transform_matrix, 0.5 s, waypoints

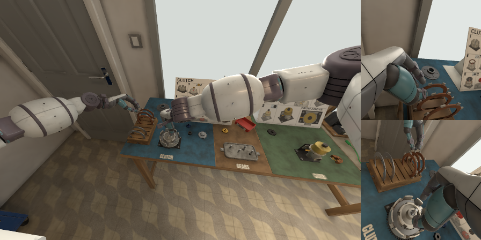R 610 123 127, 1 1 -100, 82 57 1, 27, tips 21 25 153, 22 91 154, 9 55 93. L 762 370 127, 6 -71 -70, -100 -4 -5, 12, tips 21 -42 153, 30 -74 155, 6 -74 155. Base. Head 6 46. Camera 184 9 647, 69 8 -72, 11 -99 0
right matrix: -0.570 0.822 0.011 0.610 0.822 0.570 0.009 0.123 0.001 0.014 -1.000 0.127; gripper: 0.027; thumb: 0.021 0.025 0.153; index: 0.022 0.091 0.154; middle: 0.009 0.055 0.093
left matrix: -0.006 -0.998 0.062 0.762 -0.702 -0.039 -0.711 0.370 0.712 -0.048 -0.700 0.127; gripper: 0.012; thumb: 0.021 -0.042 0.153; index: 0.030 -0.074 0.155; middle: 0.006 -0.074 0.155
base: 0.000 0.000 0.000
head: 0.109 0.799

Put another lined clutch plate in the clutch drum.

right matrix: -0.571 0.821 0.010 0.610 0.821 0.571 0.008 0.123 0.001 0.013 -1.000 0.127
left matrix: -0.021 -0.999 0.046 0.773 -0.711 -0.017 -0.703 0.357 0.702 -0.047 -0.710 0.111; gripper: 0.011; thumb: 0.021 -0.042 0.154
head: 0.107 0.799
